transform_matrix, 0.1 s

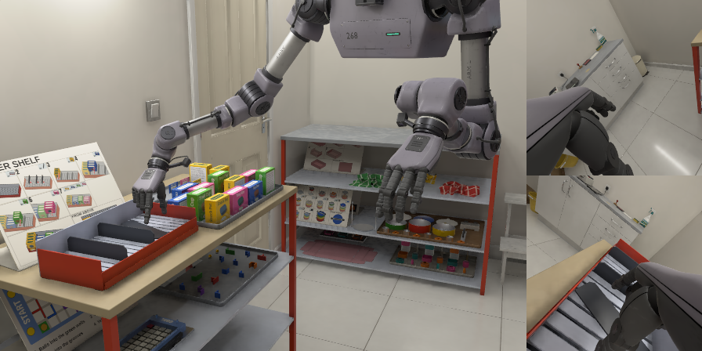R 454 -497 85, 5 5 -100, 90 42 7, 68, tips 15 -11 123, 25 100 126, 5 43 75, -11 40 66, -27 38 59. L 380 280 268, 0 0 -100, -100 0 0, 96, tips 15 12 123, 26 -105 124, 5 -106 125, -16 -106 122, -40 -102 103. Base. Camera 1187 748 558, -67 -70 -25, -72 69 -1
right matrix: -0.425 0.904 0.051 0.454 0.905 0.423 0.053 -0.497 0.026 0.069 -0.997 0.085; gripper: 0.068; thumb: 0.015 -0.011 0.123; index: 0.025 0.100 0.126; middle: 0.005 0.043 0.075; ring: -0.011 0.040 0.066; little: -0.027 0.038 0.059
left matrix: 0.000 -1.000 0.000 0.380 -1.000 0.000 0.000 0.280 0.000 0.000 -1.000 0.268; gripper: 0.096; thumb: 0.015 0.012 0.123; index: 0.026 -0.105 0.124; middle: 0.005 -0.106 0.125; ring: -0.016 -0.106 0.122; little: -0.040 -0.102 0.103
base: 0.000 0.000 0.000

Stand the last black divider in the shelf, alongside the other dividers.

right matrix: -0.393 0.918 0.053 0.455 0.919 0.391 0.051 -0.499 0.026 0.069 -0.997 0.085; gripper: 0.063; thumb: 0.015 -0.004 0.124; index: 0.025 0.100 0.125; ring: -0.012 0.040 0.065
